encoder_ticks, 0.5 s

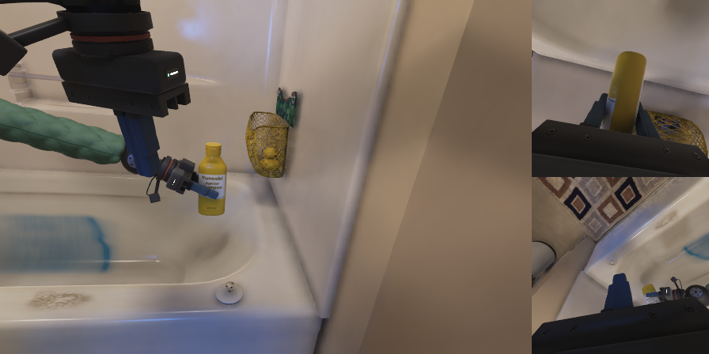R joints 90 29 -92 134 -106 87 -94, 524 42 303, 23 9 -97, -34 94 0, 0. L joints 51 60 -75 102 73 -10 -6, 829 263 102, 65 -63 -42, 69 72 -1, 43. Torso joints 449. Camera 374 -236 410, 76 54 -36, 61 -79 10
3073,2375,1003,3571,845,3042,979,0,2628,2728,1192,3207,2875,1937,1977,43,449

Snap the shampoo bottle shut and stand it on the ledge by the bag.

3073,2375,1003,3572,844,3041,979,0,2588,2674,1308,3071,2754,1897,2105,39,449
